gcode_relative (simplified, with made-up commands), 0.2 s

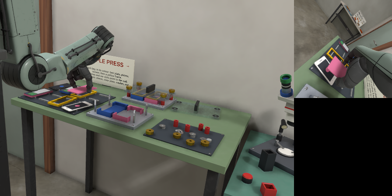R 503 49 88, 26 -2 -96, 15 99 2, 35, tips 19 19 149, 20 91 150, 8 54 75, -14 52 67. Camera -491 -542 431, 91 27 -31, 31 -95 8

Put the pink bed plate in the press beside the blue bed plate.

G91 G1 X-1.8 Y-30.5 Z3.0 A0.0 B0.0 C0.0 S19.3
